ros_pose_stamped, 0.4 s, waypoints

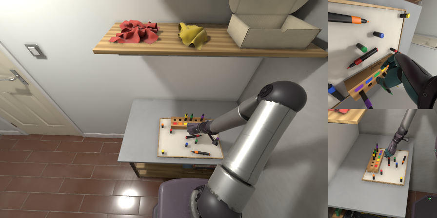R 527 -36 96, 76 -17 -63, -19 86 -47, 14, tips 15 26 124, 15 68 125, 7 43 74, -10 41 65, -22 40 59. Base. Camera 20 156 868, 65 2 -76, 3 -100 0
pose: {position: {x: 0.5269, y: -0.0362, z: 0.0955}, orientation: {x: -0.191, y: 0.881, z: -0.183, w: 0.392}}
gripper: {position: 0.0145}
thumb: {thumb_x: 0.0151, thumb_y: 0.0260, thumb_z: 0.1243}
index: {index_x: 0.0154, index_y: 0.0677, index_z: 0.1254}
middle: {middle_x: 0.0066, middle_y: 0.0433, middle_z: 0.0739}
ring: {ring_x: -0.0100, ring_y: 0.0410, ring_z: 0.0650}
little: {little_x: -0.0217, little_y: 0.0395, little_z: 0.0591}
base: {forward: 0.0000, left: 0.0000, turn_left: 0.000}

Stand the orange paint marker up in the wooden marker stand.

pose: {position: {x: 0.4772, y: -0.0478, z: 0.0955}, orientation: {x: -0.348, y: 0.874, z: -0.293, w: 0.174}}
gripper: {position: 0.0144}
thumb: {thumb_x: 0.0153, thumb_y: 0.0258, thumb_z: 0.1244}
index: {index_x: 0.0153, index_y: 0.0678, index_z: 0.1254}
middle: {middle_x: 0.0066, middle_y: 0.0433, middle_z: 0.0740}
ring: {ring_x: -0.0100, ring_y: 0.0406, ring_z: 0.0660}
little: {little_x: -0.0216, little_y: 0.0391, little_z: 0.0593}
base: {forward: -0.0005, left: 0.0000, turn_left: 0.000}
